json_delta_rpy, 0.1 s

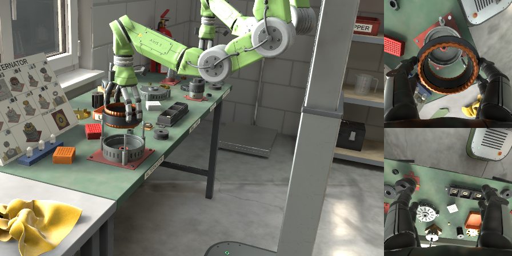R 400 -416 242, 0 0 -100, -23 97 0, 126, tips 18 -74 147, 18 74 147, -18 74 147, -18 -74 147. L 483 181 166, 0 1 -100, -86 52 1, 115, tips 19 66 148, 18 -65 148, -18 -65 147, -18 66 147. Base. Camera -112 1328 614, 28 -89 -36, -94 -32 8

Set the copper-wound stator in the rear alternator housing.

{"left": {"position": {"x": 0.6, "y": -5.8, "z": -1.7}, "grip": 0.80}}
